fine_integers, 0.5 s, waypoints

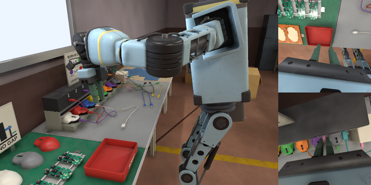R 648 -317 151, 43 0 -90, -1 -100 0, 10. L 406 443 248, -14 2 -99, -17 -99 0, 28. Base. Camera 83 1078 526, 24 -91 -35, -97 -25 -1
64845,-31726,15052,30634,-134,6855,971,40551,44275,24758,-31129,2639,2282,2770,0,0,0

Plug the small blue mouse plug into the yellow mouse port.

64856,-31633,15059,30650,-48,6856,2571,40558,44282,24730,-31130,2640,2290,2770,-11,-1,0
